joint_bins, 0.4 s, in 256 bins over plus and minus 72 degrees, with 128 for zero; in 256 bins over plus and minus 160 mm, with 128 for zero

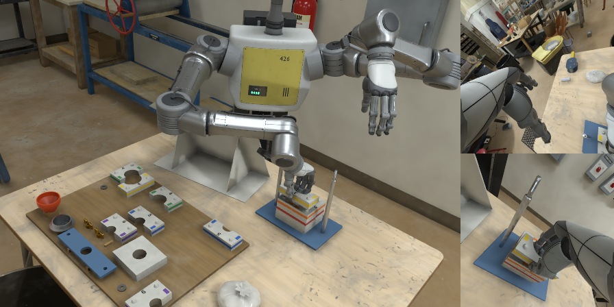R joints 76 31 -71 100 112 -68 -58, 507 64 135, 0 0 -100, -71 71 0, 16, tips 15 31 134, 24 67 135, 7 59 135, -11 68 131. L joints 85 64 -47 119 76 -99 70, 621 195 463, 0 0 -100, -100 0 0, 104, tips 9 10 133, 25 -112 135, 6 -113 135, -11 -113 131. Torso joints 672. Base. Camera 1613 -205 953, -85 4 -52, 2 100 6

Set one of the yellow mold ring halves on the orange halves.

127 127 128 127 127 128 125 4 127 128 128 128 128 128 128 128 128 128 128 128 128 128 128 128 128 128 128 255 128 128 128 128 128 128 128 128 128 128 128 128 128 128 128 128
